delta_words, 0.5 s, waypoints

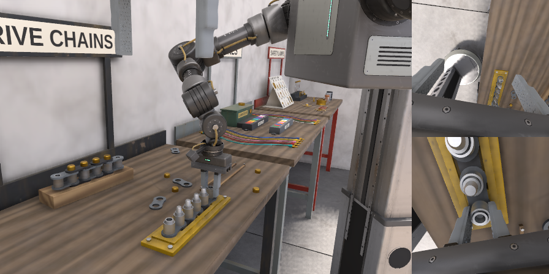R 25 398 885, 0 100 0, -89 0 46, 26. L -52 -8 377, 0 100 0, -83 0 56, 110. Base. Camera 440, 1 25 97, 100 -3 0

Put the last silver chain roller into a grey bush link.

R down 4 tipaway 0 close 26 L right 0 B500500500
